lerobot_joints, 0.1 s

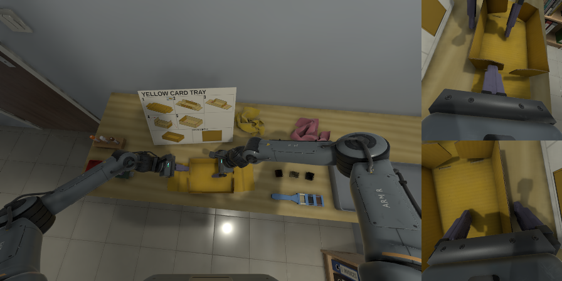R joints 68 26 -120 90 -25 -7 -124, 402 -21 801, 3 47 -88, 100 1 4, 94. L joints 32 48 -71 88 -40 13 -160, 383 122 816, 0 -76 -65, -100 0 0, 0. Torso joints 521. Base. Head 0 69. Camera 216 0 1628, 36 0 -93, 0 -100 0
{"right_j1.pos": 68.2, "right_j2.pos": 25.5, "right_j3.pos": -119.7, "right_j4.pos": 90.0, "right_j5.pos": -24.8, "right_j6.pos": -6.7, "right_j7.pos": -124.2, "right_grip.pos": 100, "left_j1.pos": 31.5, "left_j2.pos": 47.7, "left_j3.pos": -70.8, "left_j4.pos": 88.0, "left_j5.pos": -39.5, "left_j6.pos": 12.6, "left_j7.pos": -160.1, "left_grip.pos": 0, "t1.pos": 520.9, "forward.pos": 0.0, "left.pos": 0.0, "turn_left.pos": 0.0, "pan.pos": 0.0, "tilt.pos": 68.8}

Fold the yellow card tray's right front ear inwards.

{"right_j1.pos": 67.9, "right_j2.pos": 25.6, "right_j3.pos": -120.0, "right_j4.pos": 90.1, "right_j5.pos": -24.2, "right_j6.pos": -7.8, "right_j7.pos": -124.7, "right_grip.pos": 100, "left_j1.pos": 31.1, "left_j2.pos": 44.3, "left_j3.pos": -71.4, "left_j4.pos": 88.8, "left_j5.pos": -38.3, "left_j6.pos": 8.8, "left_j7.pos": -158.7, "left_grip.pos": 0, "t1.pos": 520.6, "forward.pos": 0.0, "left.pos": 0.1, "turn_left.pos": 0.0, "pan.pos": 0.0, "tilt.pos": 68.8}
